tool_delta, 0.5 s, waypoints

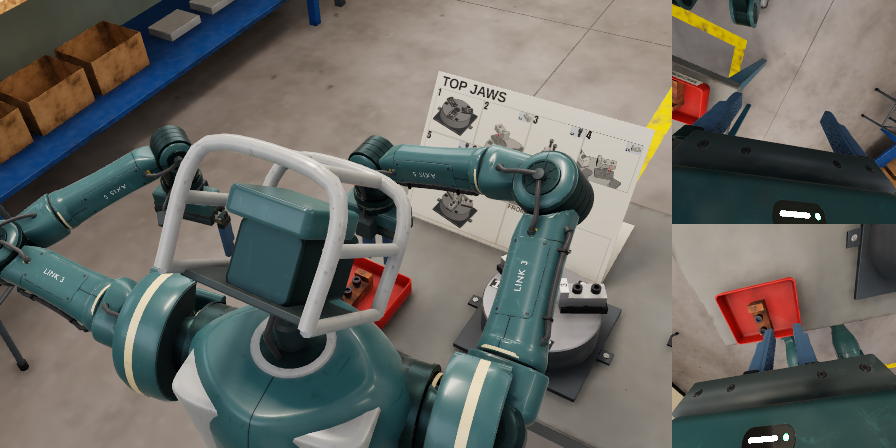R -7 916 890, 0 100 0, 83 0 -56, 26. L -328 901 935, 0 100 0, -92 0 39, 110. Base. Camera 1054, -6 68 73, 100 9 0

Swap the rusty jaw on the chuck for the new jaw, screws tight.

R495445550501500500500 L500500500500500500500 B500500500
